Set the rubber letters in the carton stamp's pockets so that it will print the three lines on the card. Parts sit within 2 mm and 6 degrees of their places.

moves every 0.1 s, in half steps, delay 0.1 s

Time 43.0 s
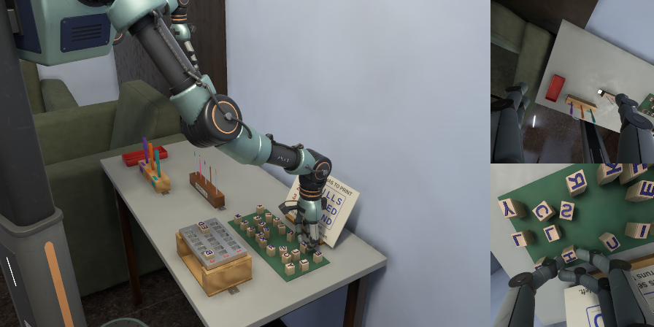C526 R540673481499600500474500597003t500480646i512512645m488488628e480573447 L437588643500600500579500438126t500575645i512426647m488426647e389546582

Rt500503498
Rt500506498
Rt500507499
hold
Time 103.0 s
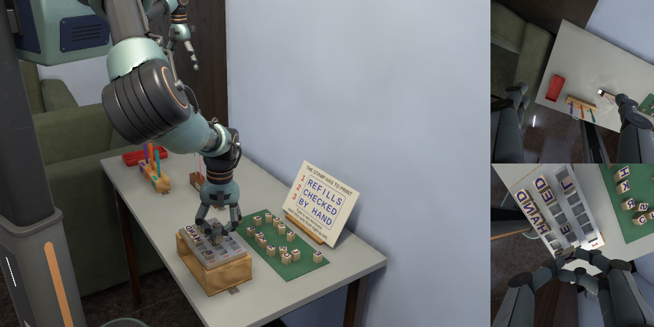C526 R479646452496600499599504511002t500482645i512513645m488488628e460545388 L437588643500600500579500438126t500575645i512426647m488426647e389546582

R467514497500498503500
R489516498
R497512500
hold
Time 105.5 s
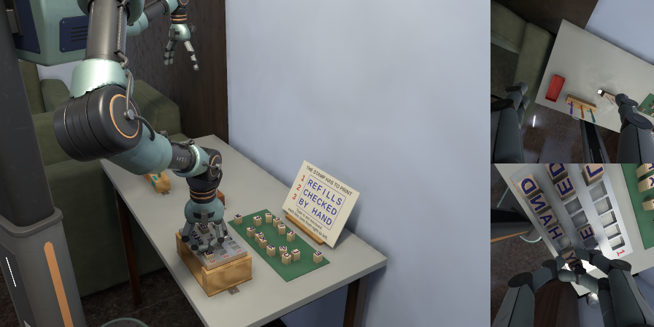C526 R474656452500600503599500511003t500481646i512514645m488488628e445552391 L437588643500600500579500438126t500575645i512426647m488426647e389546582

Ri500504500
Rt500501500i500503501
Rt500502499i500501501
Rt500503498
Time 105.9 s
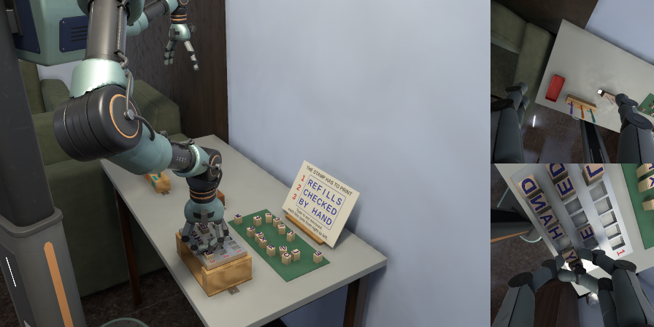C526 R474656452500600503599500511005t500480646i512518645m488488628e445552391 L437588643500600500579500438126t500575645i512426647m488426647e389546582

hold
hold
hold
R499486499
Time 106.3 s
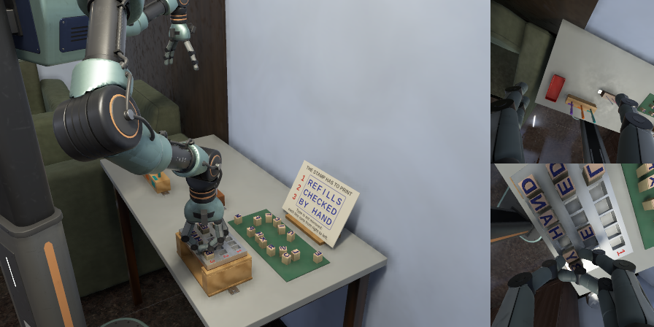C526 R474656452500600503599500511004t500482645i512518645m488488628e445552391 L437588643500600500579500438126t500575645i512426647m488426647e389546582

R499472501t500501500
R508464510500498500500t500500501
R518464522t500499501
R538476542499498499500i500500501
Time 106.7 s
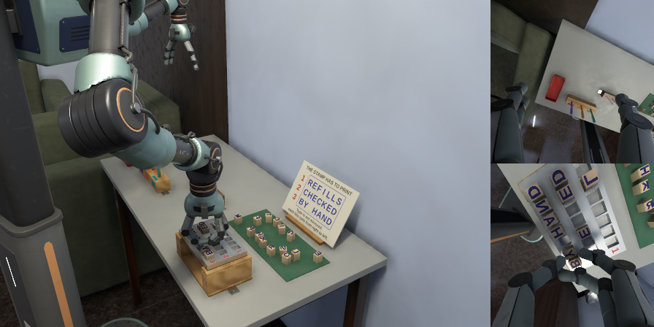C526 R476650453500600503599500512004t500482645i512517645m488488628e451549389 L437588643500600500579500438126t500575645i512426647m488426647e389546582

R557490565499496499500
R568500580499496501500
R572504584499496501500
R572518584499494499500
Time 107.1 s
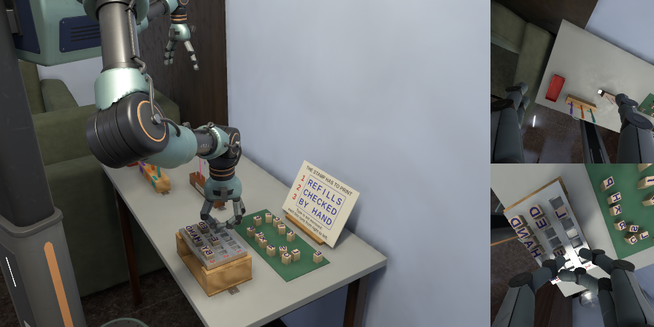C526 R489648468500600502599500514005t500481646i512518646m488488628e455564403 L437588643500600500579500438126t500575645i512426647m488426647e389546582

R566534579499494499500
R557546568499496499500
R550556558499496499500
R538554545499496499500
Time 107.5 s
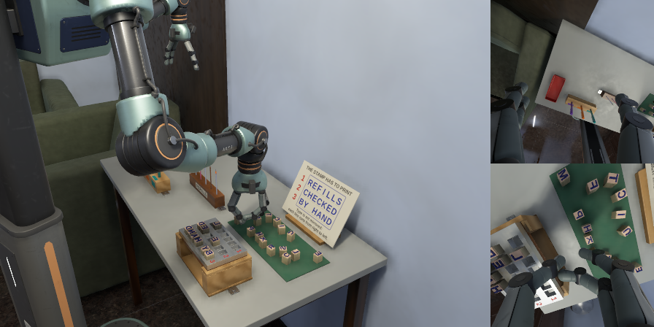C526 R503657485500600501598500518005t500481646i512518646m488488628e457577426 L437588643500600500579500438126t500575645i512426647m488426647e389546582

R526544531500496497500
R514532515
R503522503
R499510499
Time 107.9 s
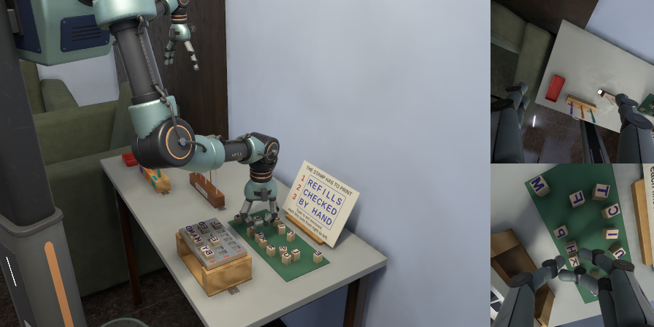C526 R508667491500600500598500520005t500481646i512518646m488488628e458580435 L437588644500600500579500438126t500575645i512426647m488426647e389546582

hold
hold
hold
hold
R497504497500510500500
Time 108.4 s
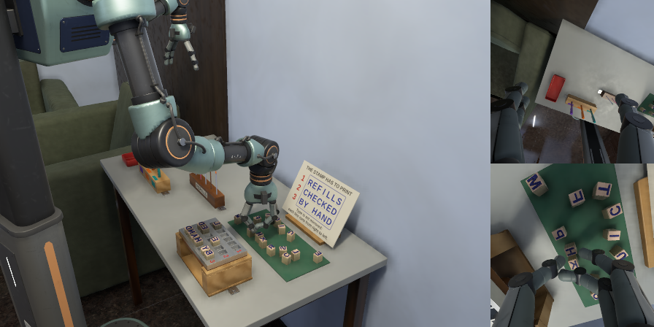C526 R508667491501600500598499520005t500481646i512518646m488488628e457580436 L437588643500600500579500438126t500575645i512426647m488426647e389546582

R497510497500518500500
R499516499500514500500
R499522499
R499518501
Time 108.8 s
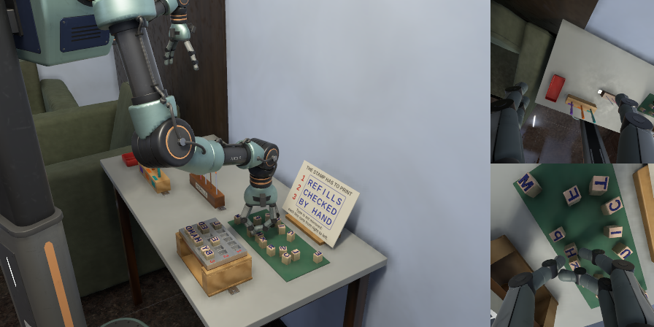C526 R508671490500600500599500511005t500481646i512518646m488488628e457580438 L437588643500600500579500438126t500575645i512426647m488426647e389546582

R500512503
hold
hold
hold
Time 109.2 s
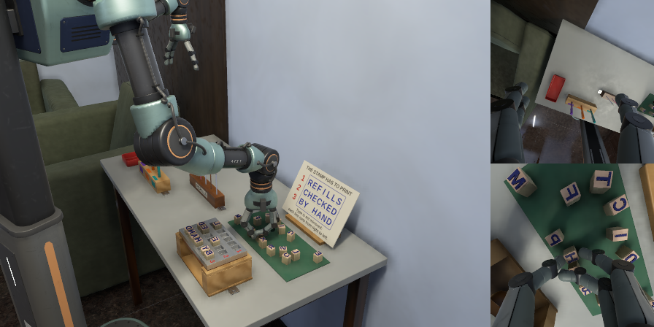C526 R508673491500600500599500511005t500481646i512518646m488488628e458581439 L437588644500600500579500438126t500575645i512426647m488426647e389546582

hold
Ri500494498
hold
Ri500494499
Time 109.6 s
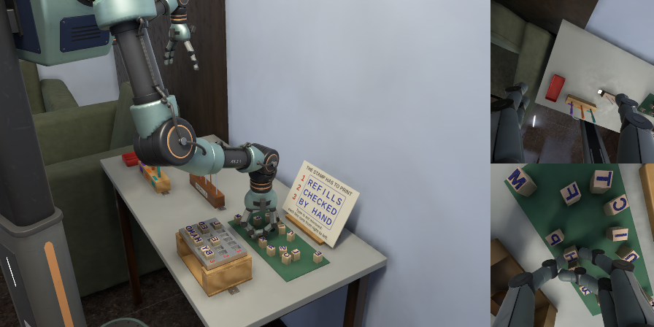C526 R508673491500600500599500511003t500481646i512515645m488488628e458581439 L437588643500600500579500438126t500575645i512426647m488426647e389546582

Ri500495499
Ri500494499
Rt500502499
Rt500503499
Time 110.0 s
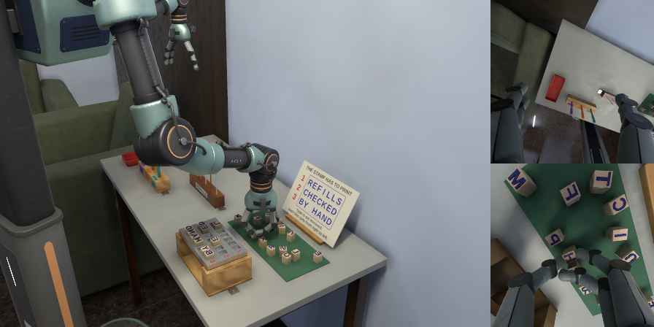C526 R508673491500600500599500511003t500480646i512512645m488488628e458581439 L437588643500600500579500438126t500575645i512426647m488426647e389546582

Rt500505498
Rt500506498i500496498
R499498499
hold
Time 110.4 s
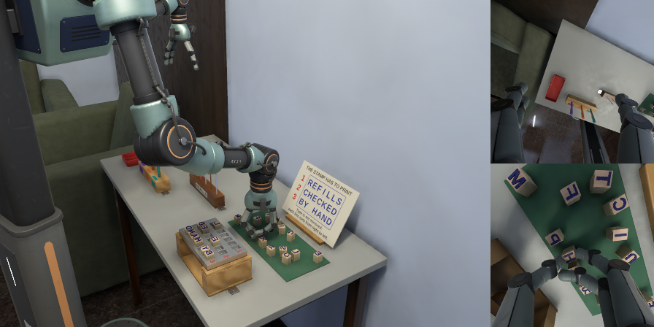C526 R508673491500600500599500511002t500481645i512512645m488488628e458581439 L437588643500600500579500438126t500575645i512426647m488426647e389546582

hold
R499486499
R499472499
R494452495
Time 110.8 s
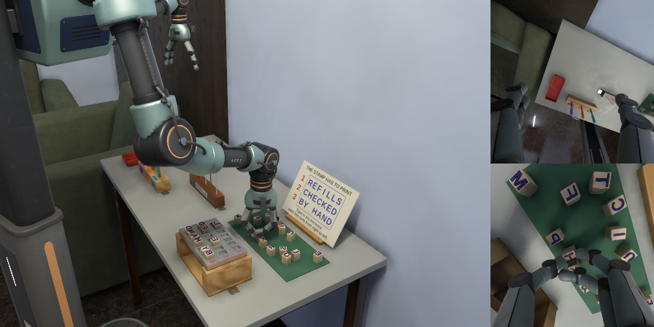C526 R508670491500600500599500511002t500481645i512513645m488488628e458580437 L437588643500600500579500438126t500575645i512426647m488426647e389546582

R489434488
R477426469
R462424450
R453428439500500503500
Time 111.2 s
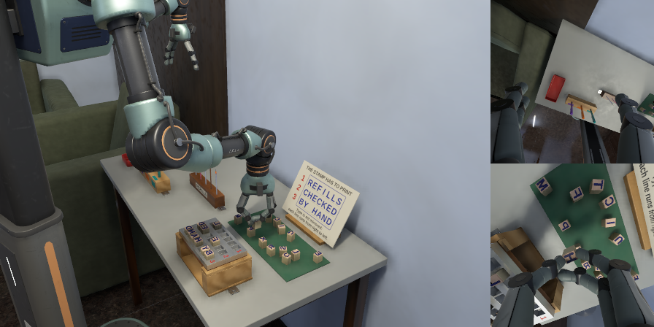C526 R504655484501600500599499511002t500481645i512513645m488488628e457576423 L437588644500600500579500438126t500575645i512426647m488426647e389546582

R447436433
R441456425500500503500
R436476421
R441490425500500503500
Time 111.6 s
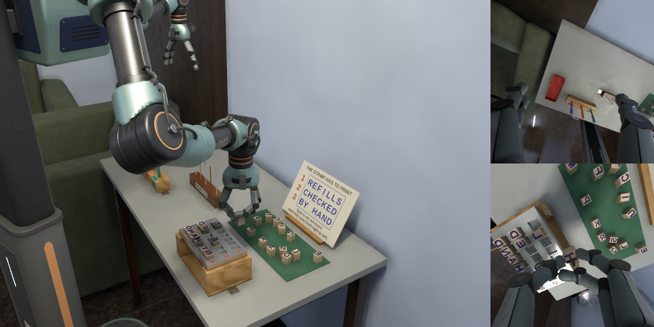C526 R492645469499600500599501511002t500481645i512513645m488488628e458561401 L437588643500600500579500438126t500575645i512426647m488426647e389546582

R447498433
R459506450500500503500
R473510465
R483514480
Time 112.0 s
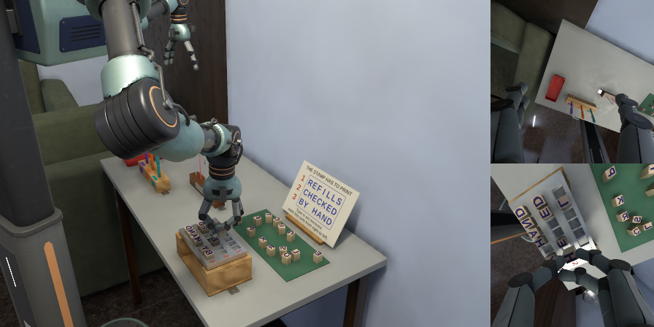C526 R483647457498600501599502511002t500481645i512513645m488488628e458550392 L437588643500600500579500438126t500575645i512426647m488426647e389546582

R493514493
R497508500
hold
hold
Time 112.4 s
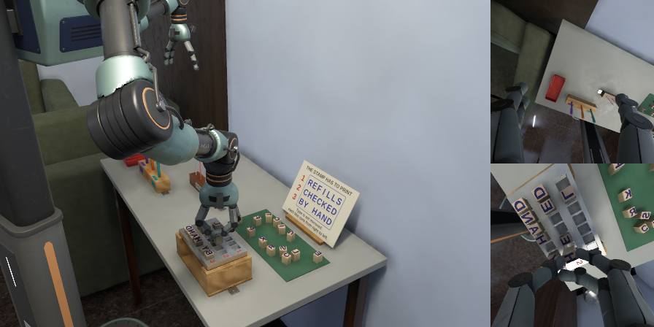C526 R482649456498600500599502511002t500481645i512513645m488488628e456551392 L437588643500600500579500438126t500575645i512426647m488426647e389546582

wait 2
R499504499500498500500
R497508500
R497514500
R497516500
